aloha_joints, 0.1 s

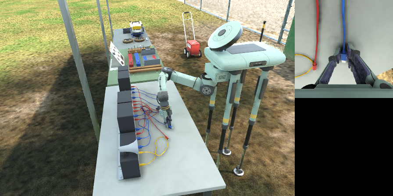R joints 33 104 -85 113 112 -84 -51, 606 216 841, -10 10 -99, -75 -66 1, 18. Torso joints 572. Base. Camera 831 1345 1808, -7 -85 -53, -99 12 -7
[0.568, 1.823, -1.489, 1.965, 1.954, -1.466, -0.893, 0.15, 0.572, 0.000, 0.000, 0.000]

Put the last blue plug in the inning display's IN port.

[0.574, 1.818, -1.488, 1.971, 1.949, -1.459, -0.893, 0.08, 0.572, 0.000, 0.000, 0.000]
